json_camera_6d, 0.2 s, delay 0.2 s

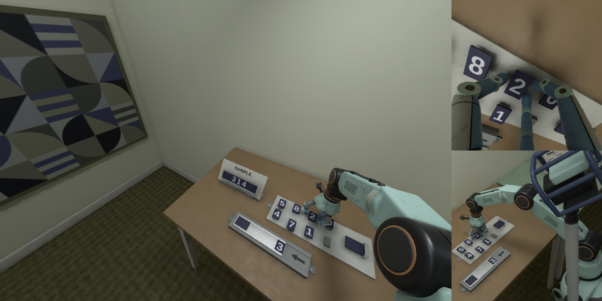R 415 305 685, -2 80 60, 83 35 -44, 36, tips 0 -44 147, 15 9 147, -15 9 147. Base. Camera 676, 0 -81 -59
{"arm": {"position": [0.415, 0.305, 0.685], "rotation": [0.560, -0.488, 0.670, 0.828, 0.349, -0.439], "gripper": 0.036, "thumb": [0.000, -0.044, 0.147], "index": [0.015, 0.009, 0.147], "middle": [-0.015, 0.009, 0.147]}, "base": [0.000, 0.000, 0.000]}

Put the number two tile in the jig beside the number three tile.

{"arm": {"position": [0.415, 0.305, 0.685], "rotation": [0.560, -0.488, 0.670, 0.828, 0.349, -0.439], "gripper": 0.033, "thumb": [0.000, -0.038, 0.148], "index": [0.015, 0.009, 0.147], "middle": [-0.015, 0.009, 0.147]}, "base": [0.000, 0.000, 0.000]}
